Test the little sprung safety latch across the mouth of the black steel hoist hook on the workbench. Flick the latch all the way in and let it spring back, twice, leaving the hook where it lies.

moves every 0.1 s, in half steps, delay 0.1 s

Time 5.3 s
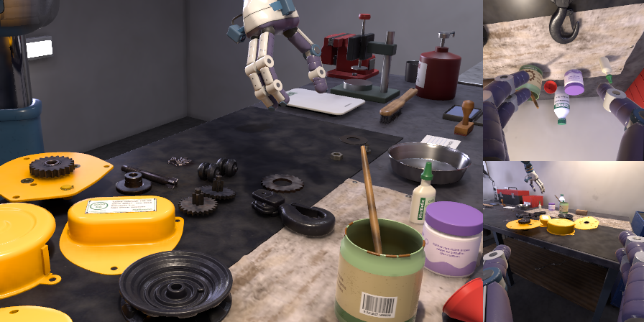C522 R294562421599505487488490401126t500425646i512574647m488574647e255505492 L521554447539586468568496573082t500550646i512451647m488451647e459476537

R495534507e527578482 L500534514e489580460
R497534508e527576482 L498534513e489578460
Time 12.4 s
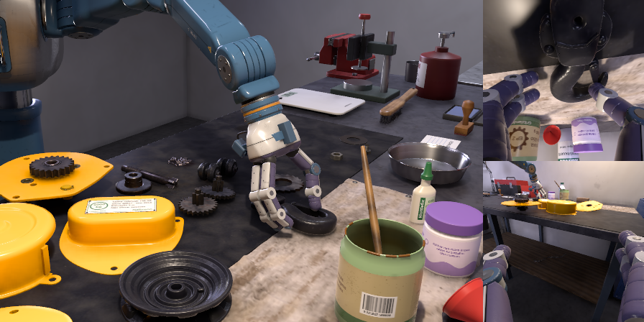C522 R294588422599505487487490401126t500425646i512574647m488574647e255532492 L523596442536589472570494571059t500539646i512463647m488464646e457520526

Li500512500m500512500
Li500512500m500512500
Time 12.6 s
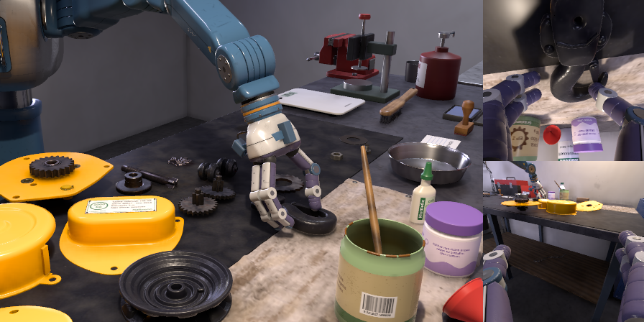C522 R294588422599505487487490401126t500425646i512574647m488574647e255532492 L523596441537589472570494571053t500540646i512469647m488470647e457520526

Li500513500m500512500
Lt500490499i500505499m500505499
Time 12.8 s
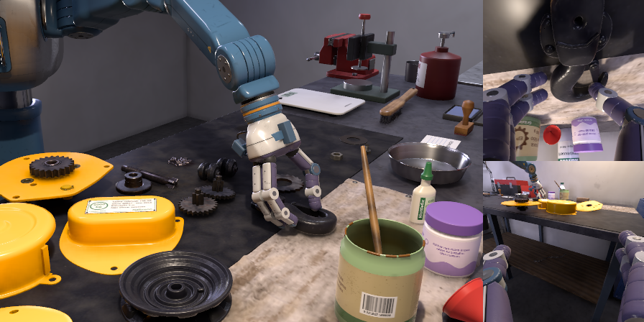C522 R294588422599505487487490401126t500425646i512574647m488574647e255532492 L523596441537589472570494571047t500540646i512475647m488476647e457520526

Lt500477494i500513495m500512495
Lt500464489i500521491m500519492
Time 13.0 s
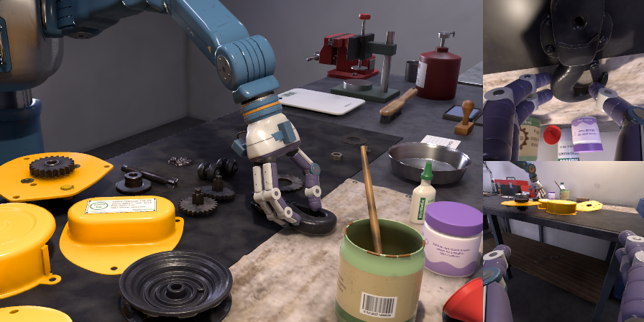C522 R294588422599505487487490401126t500425646i512574647m488574647e255532492 L523596441537589472570494571039t500536645i512478647m488481646e457520526

Lt500465487i500524490m500520491
Lt500474490i500521491
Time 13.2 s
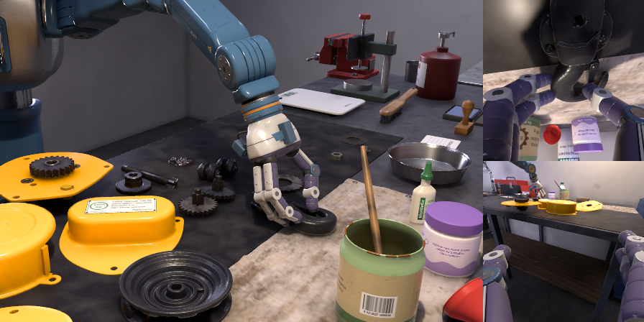C522 R294588422599505487487490401126t500425646i512574647m488574647e255532492 L523596441537589471570494571023t500524643i512481645m488485644e457520526

L495504521t500478491m500516493
hold
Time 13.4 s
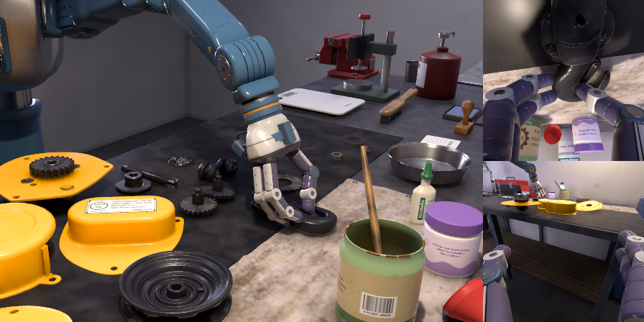C522 R294588422599505487487490401126t500425646i512574647m488574647e255532492 L523596441537588471570494571023t500524643i512482645m488485644e457520526

L496506519
L496508519
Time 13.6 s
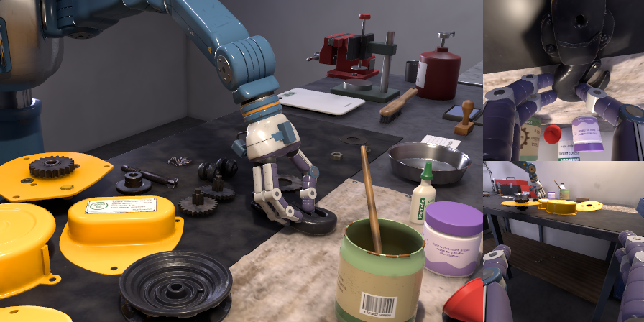C522 R294588422599505487487490401126t500425646i512574647m488574647e255532492 L523596441537588471570494571023t500524643i512482645m488485644e457520526

L496510519
L496512519
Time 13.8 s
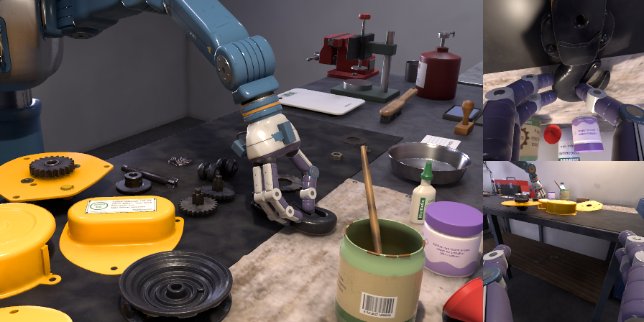C522 R294588422599505487487490401126t500425646i512574647m488574647e255532492 L523596441537588471570494571023t500524643i512482645m488485644e457521526

hold
L496514519
L496516519
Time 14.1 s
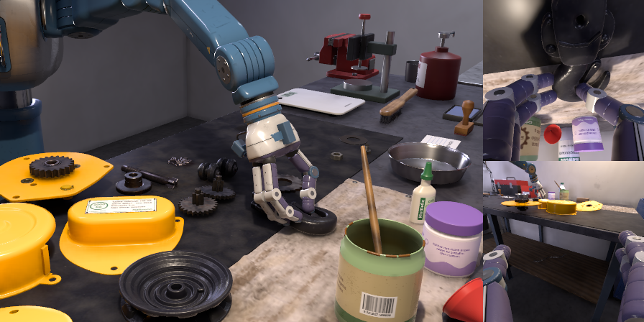C522 R294588422599505487487490401126t500425646i512574647m488574647e255532492 L523596441537588471570494571023t500524643i512482645m488485644e457521526

hold
hold
L496508519t500481493i500516494m500513495
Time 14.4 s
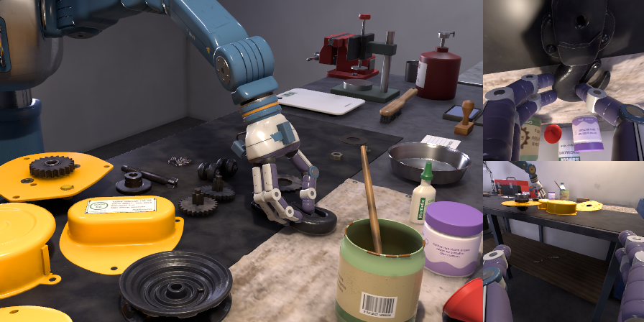C522 R294588422599505487487490401126t500425646i512574647m488574647e255532492 L523596441537588471570494571023t500524643i512482645m488485644e457521526

L496502519t500494498i500502498m500499499
L496496519t500509502i500486501m500483502
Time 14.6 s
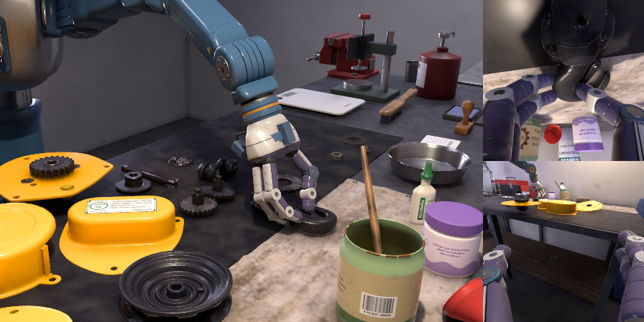C522 R294588422599505487487490401126t500425646i512574647m488574647e255532492 L523596441537589472570494571024t500524643i512481645m488484644e457521526

L496490519t500515503i500481502m500478503
L495486521t500515502i500480501m500478502
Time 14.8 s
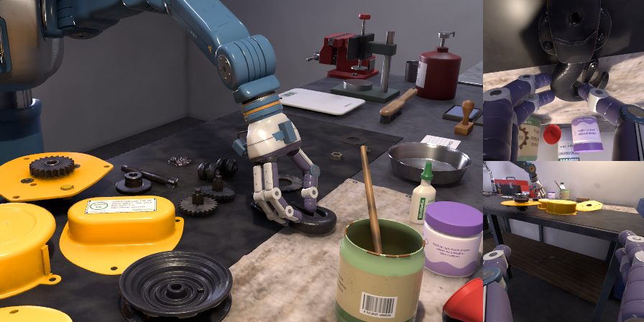C522 R294588422599505487487490401126t500425646i512574647m488574647e255532492 L524595442536589472570494571049t500535645i512469647m488470647e457520526

L495488518t500510501i500485501m500488501
L497490518t500503500i500495500
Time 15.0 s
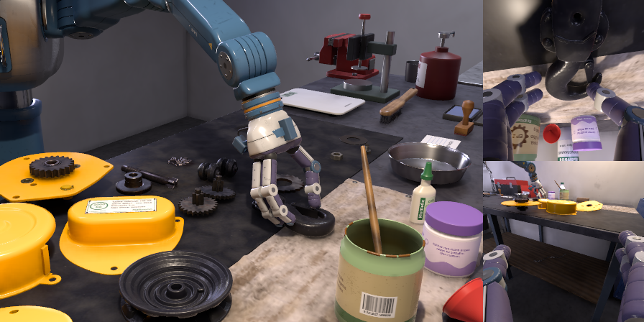C522 R294588422599505487487490401126t500425646i512574647m488574647e255532492 L523594442536589472570494571060t500540646i512461647m488463647e457519527

L499496519i500501500m500499500
L499500519t500497500
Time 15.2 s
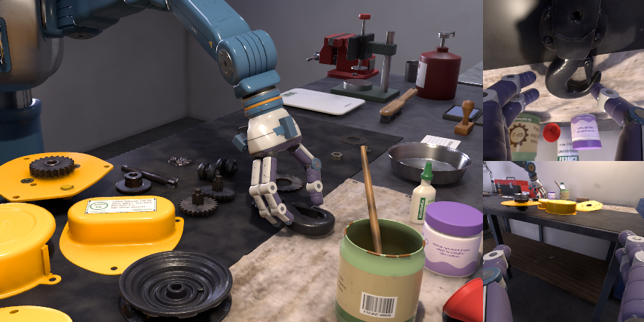C522 R294588422599505487487490401126t500425646i512574647m488574647e255532492 L524594442536589472570494571062t500540646i512461647m488462647e457519527

R498496506 L497504518t500498500
L494506515
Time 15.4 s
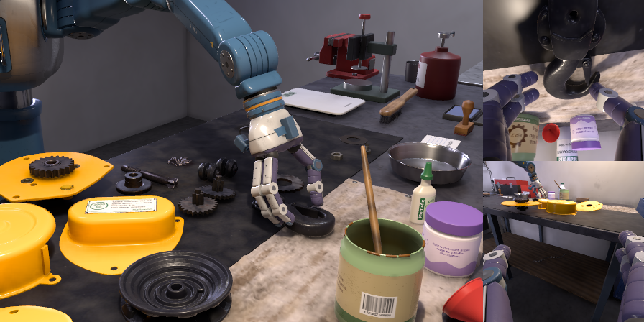C522 R294588422599505487487490401126t500425646i512574647m488574647e255532492 L524595442536589472570494571060t500539646i512462647m488462647e457520527

L494506515
L495506518
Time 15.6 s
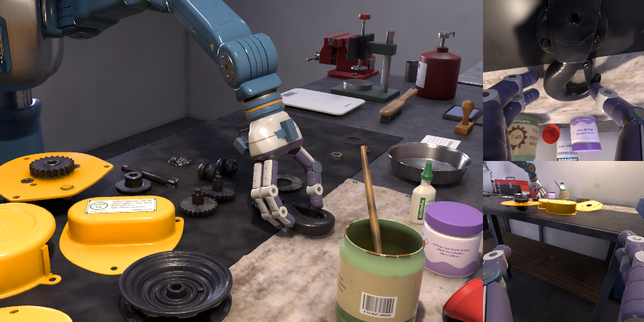C522 R294588422599505487487490401126t500425646i512574647m488574647e255532492 L524596442536589472570494571060t500540646i512462647m488462647e457520527

hold
L496502517
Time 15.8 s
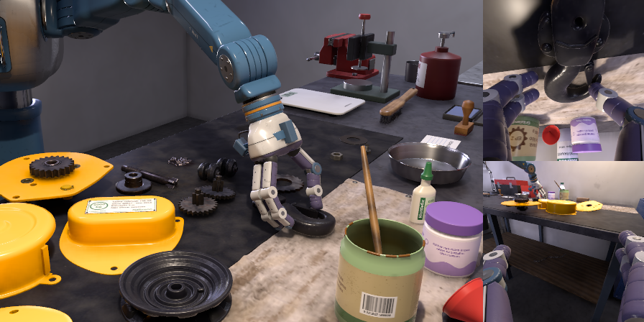C522 R294588422599505487487490401126t500425646i512574647m488574647e255532492 L524596442536589472570494571060t500539646i512462647m488462647e457520527

Lt500499500
hold
hold
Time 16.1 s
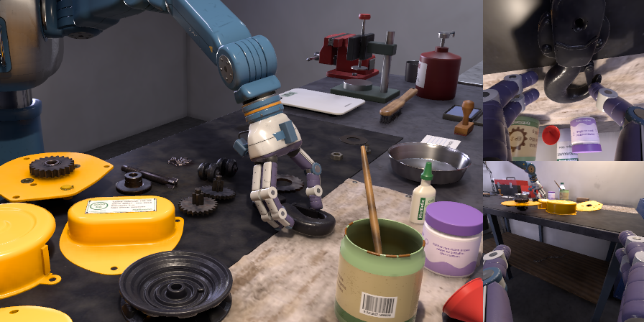C522 R294588422599505487487490401126t500425646i512574647m488574647e255532492 L524596442536589472570494571060t500539646i512462647m488462647e457520527

Lt500499500i500512500m500512500
Lt500500499
Lt500500499i500512500m500512500
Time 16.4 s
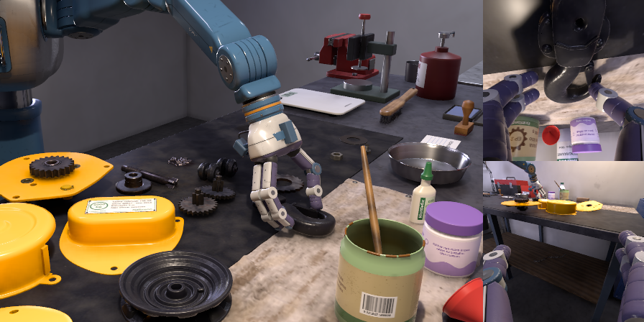C522 R294588422599505487487490401126t500425646i512574647m488574647e255532492 L524596442536589472570494571053t500539645i512469647m488469647e457520527

Lt500500501i500513500m500513500
Lt500493500i500504499m500504499
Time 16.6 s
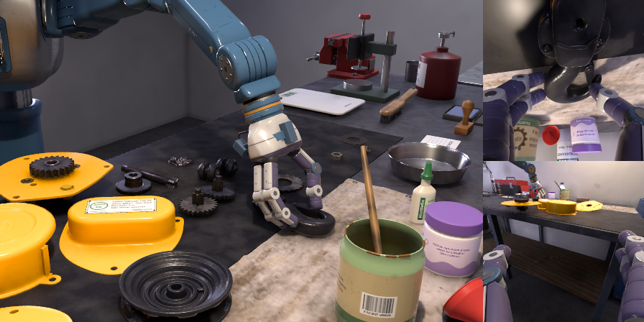C522 R294588422599505487487490401126t500425646i512574647m488574647e255532492 L524596442536589472570494571051t500540645i512472647m488472647e457520527

Lt500478496i500513496m500512496
Lt500466490i500522491m500521491
